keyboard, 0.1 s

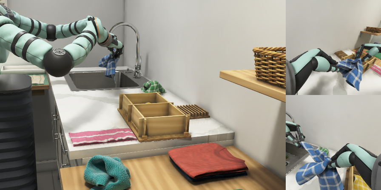R -121 210 1400, -12 78 61, 95 -8 30, 0, tips 10 31 106, 15 43 106, 6 43 108. L -153 188 1521, 8 64 -76, -100 1 -9, 0, tips 13 -33 106, 18 -45 106, 4 -40 106. Base. Camera 443, 1 27 96, 100 -3 0

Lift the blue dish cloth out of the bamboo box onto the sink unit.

R> d1 f2 s2 i1 j1 z5 thumb -1 -12 2 index 0 11 2 middle 0 8 1 L> r5 s1 i3 q1
